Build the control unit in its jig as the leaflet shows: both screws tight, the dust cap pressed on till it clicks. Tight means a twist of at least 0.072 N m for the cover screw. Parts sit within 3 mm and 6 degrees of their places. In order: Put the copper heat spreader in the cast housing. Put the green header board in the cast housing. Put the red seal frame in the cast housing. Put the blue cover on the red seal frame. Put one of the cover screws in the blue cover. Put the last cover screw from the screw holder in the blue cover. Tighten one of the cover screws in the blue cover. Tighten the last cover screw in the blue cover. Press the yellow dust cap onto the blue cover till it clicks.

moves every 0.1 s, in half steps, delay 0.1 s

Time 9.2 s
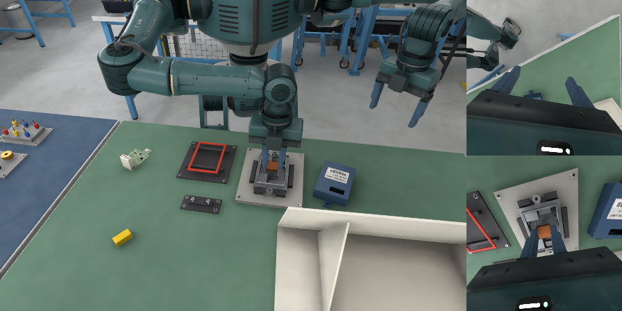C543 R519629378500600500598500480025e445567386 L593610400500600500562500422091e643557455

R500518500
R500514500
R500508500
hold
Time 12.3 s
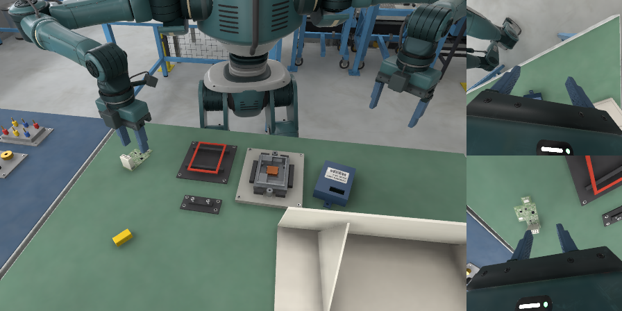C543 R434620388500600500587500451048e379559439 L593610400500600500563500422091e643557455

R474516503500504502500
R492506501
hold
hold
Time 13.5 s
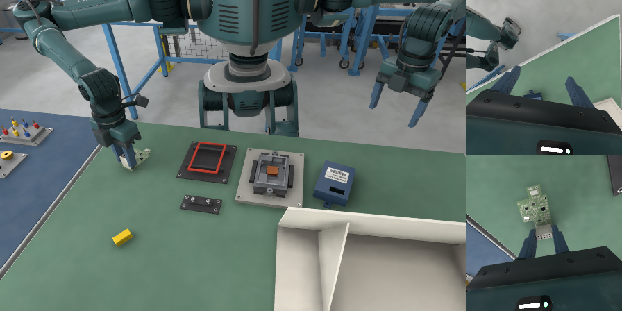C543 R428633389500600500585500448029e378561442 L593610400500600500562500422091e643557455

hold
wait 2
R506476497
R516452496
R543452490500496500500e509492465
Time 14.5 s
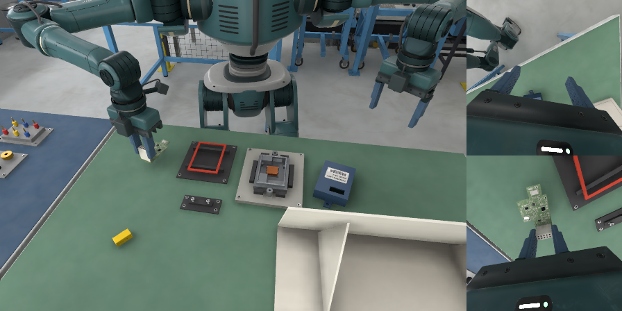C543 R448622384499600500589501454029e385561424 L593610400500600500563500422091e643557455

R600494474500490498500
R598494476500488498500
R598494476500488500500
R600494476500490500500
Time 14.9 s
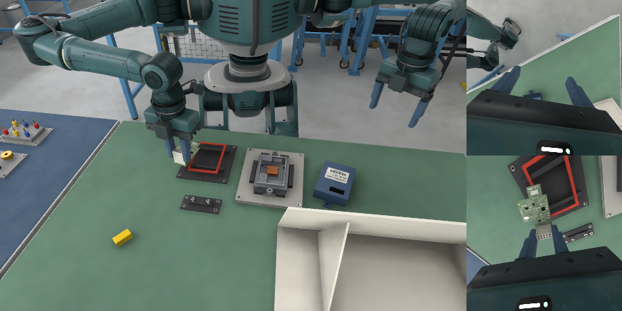C543 R467621380500600500592500461029e396561410 L593610400500600500562500422091e643557455

R600494476498490498500
R598494476498488498500
R596494477500488500500
R598494476500490500500
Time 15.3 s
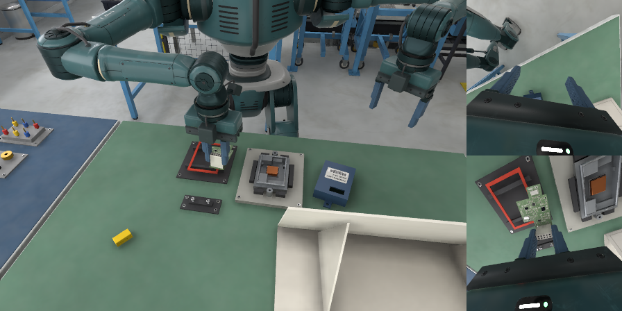C543 R489620375500600500595500469029e415562395 L593610400500600500562500422091e643557455

R598494476500490498500
R594494477498488498500
R590498477498488498500
R571510483500492500500
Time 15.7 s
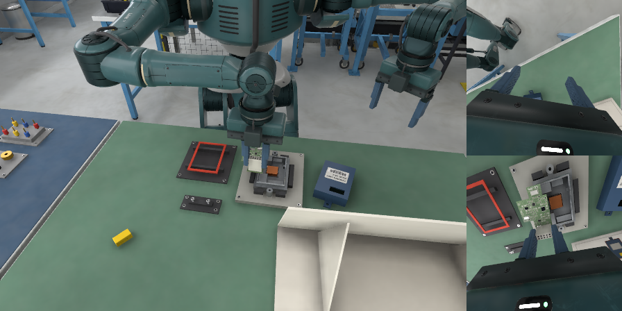C543 R511619370500600500597500477029e435562387 L593610400500600500562500422091e643557455

R547520489500494500500
R523516494
hold
hold
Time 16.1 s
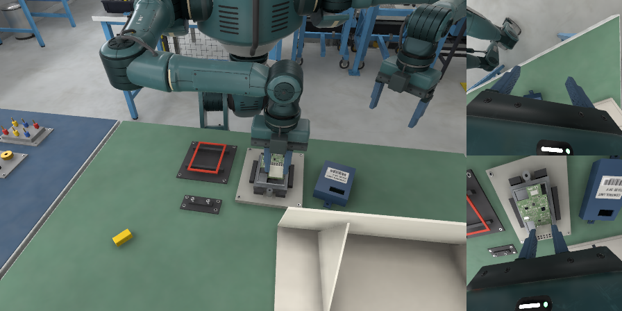C543 R520622368500600500598500480029e447564385 L593610400500600500562500422091e643557455

hold
hold
hold
R500512498
R500524498
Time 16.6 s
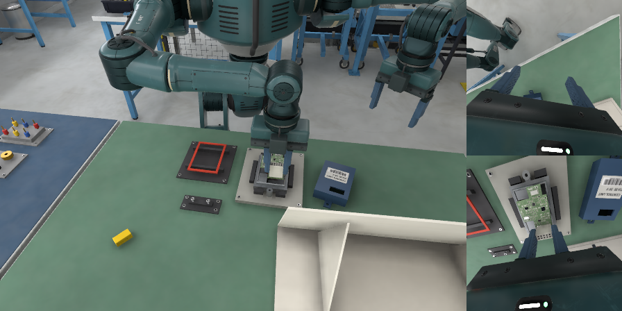C543 R520622368500600500598500480029e447564385 L593610400500600500562500422091e643557455

R500526498
R500520500
R500512500
hold
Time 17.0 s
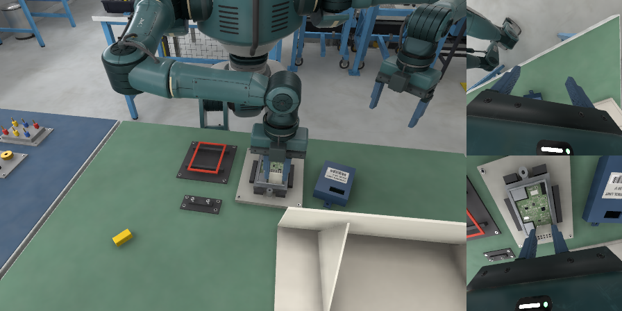C543 R520627367500600500598500480029e447566386 L593610400500600500562500422091e643557455

hold
R500502500500500500515
R500500500500500500513
hold
hold
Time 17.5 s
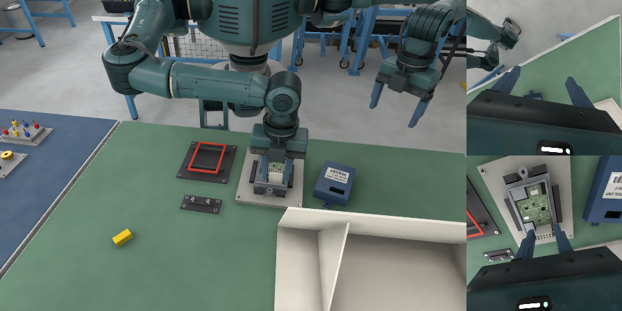C543 R520627367500600500598500480041e447566386 L593610400500600500562500422091e643557455

hold
hold
R500472500
R496446504
R472444519
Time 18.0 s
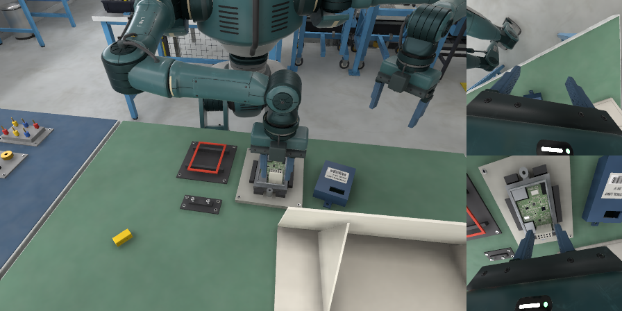C543 R520623367500600500598500480042e447563385 L593610400500600500562500422091e643557455

R443460534500500500540
R424486548500500500540e417488516
R417512554500500500540e414496522
R413526555502500500540e409510531
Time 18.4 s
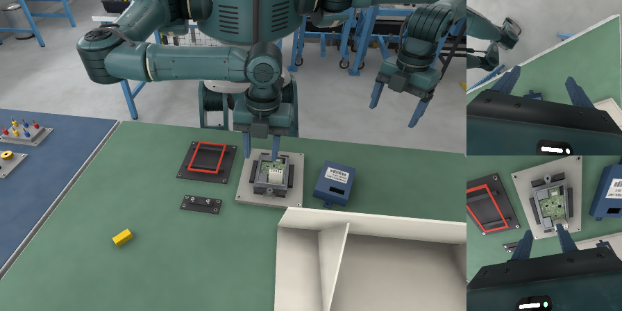C543 R509616374500600499598500480052e435560387 L593610400500600500562500422091e643556455

R411528555502500500534e409514539
R413526555 Le500502500
R417528554
R436530542
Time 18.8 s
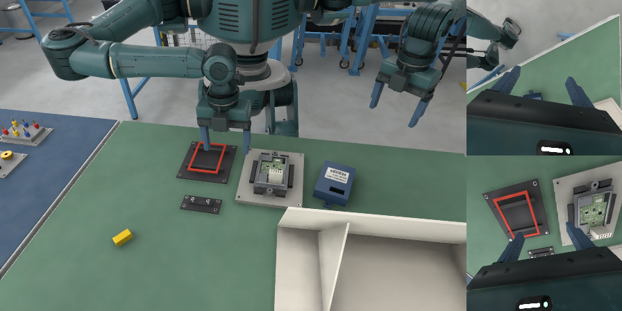C543 R487622387501600499598499480093e410564398 L593610400500600500562500422091e643557455

R457528528
R477518514
hold
R500502500500498502500
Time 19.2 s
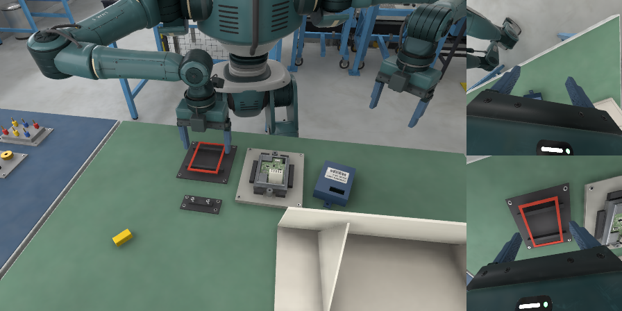C543 R479626393501600500598499480095e404565402 L593610400500600500563500422091e643557455

hold
R500502498
R498514498
R498526498
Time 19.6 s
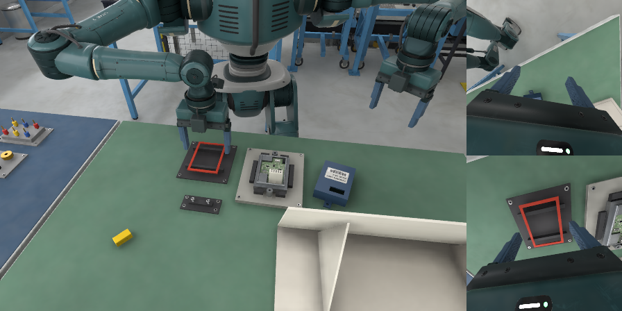C543 R479627392500600500598500481095e405565402 L593610400500600500563500422091e643557455

R498530500
R500528500
R500516500
hold
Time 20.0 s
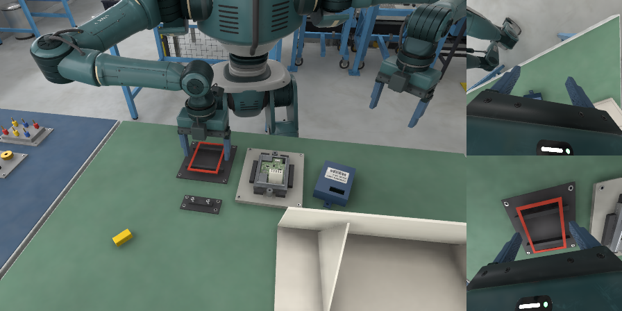C543 R479633392500600500598500481095e405568402 L593610400500600500562500422091e643557455

hold
R500500500500500500471
hold
hold
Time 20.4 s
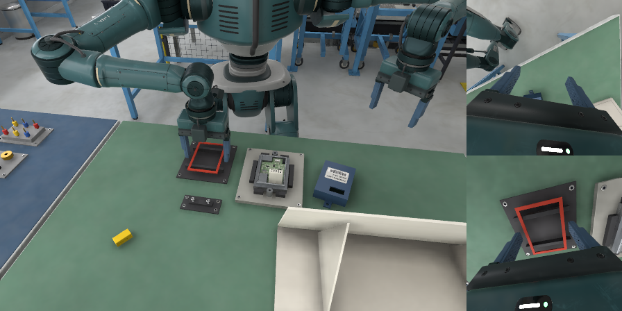C543 R479633392500600500598500481088e405569402 L593610400500600500562500422091e643557455

hold
hold
hold
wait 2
R504476500
